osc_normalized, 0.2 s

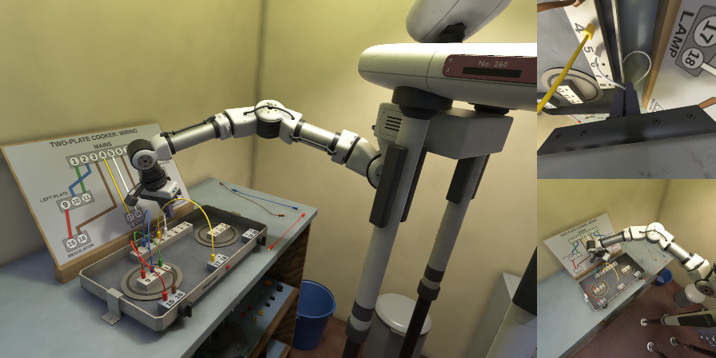R 623 478 85, 19 -35 -92, 78 63 -7, 2. Base. Camera -227 710 539, 77 -53 -35, -54 -84 9

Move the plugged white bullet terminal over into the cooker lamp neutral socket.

[0.004, -0.018, -0.001, -0.023, -0.032, -0.051, 1.00, 0.000, 0.000, 0.000]
